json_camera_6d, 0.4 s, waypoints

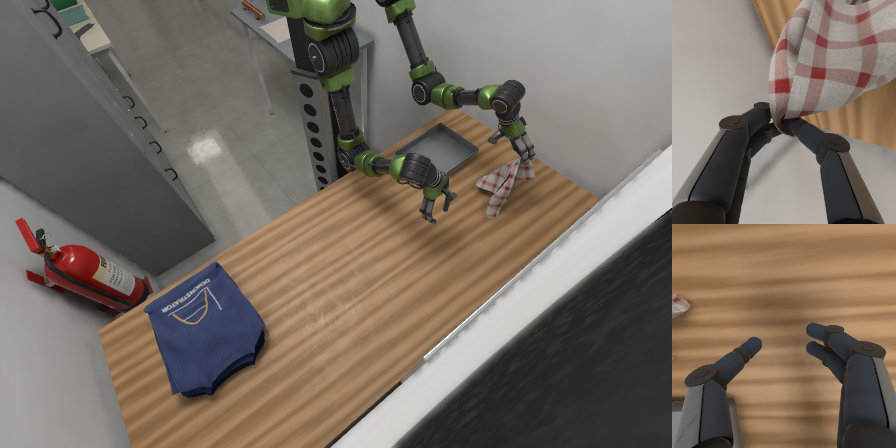R 347 -37 1055, 28 71 64, -81 54 -24, 49, tips 0 -33 145, 12 32 147, -12 32 147. L 651 -227 1066, 54 81 21, 9 -30 95, 0, tips 0 4 146, 12 -5 148, -12 -2 146. Base. Camera 1049, -8 -52 -85
{"right": {"position": [0.347, -0.037, 1.055], "rotation": [0.520, 0.450, -0.726, -0.806, 0.539, -0.243], "gripper": 0.049, "thumb": [0.000, -0.033, 0.145], "index": [0.012, 0.032, 0.147], "middle": [-0.012, 0.032, 0.147]}, "left": {"position": [0.651, -0.227, 1.066], "rotation": [-0.835, 0.497, 0.236, 0.087, -0.304, 0.949], "gripper": 0.000, "thumb": [0.000, 0.004, 0.146], "index": [0.012, -0.005, 0.148], "middle": [-0.012, -0.002, 0.146]}, "base": [0.000, 0.000, 0.000]}

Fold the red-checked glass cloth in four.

{"right": {"position": [0.347, -0.037, 1.055], "rotation": [0.520, 0.450, -0.727, -0.807, 0.539, -0.244], "gripper": 0.049, "thumb": [0.000, -0.034, 0.145], "index": [0.012, 0.033, 0.147], "middle": [-0.012, 0.032, 0.147]}, "left": {"position": [0.650, -0.250, 1.034], "rotation": [-0.812, 0.572, 0.111, 0.033, -0.145, 0.989], "gripper": 0.000, "thumb": [0.000, -0.027, 0.125], "index": [0.012, 0.021, 0.132], "middle": [-0.012, 0.021, 0.133]}, "base": [0.000, 0.000, 0.001]}
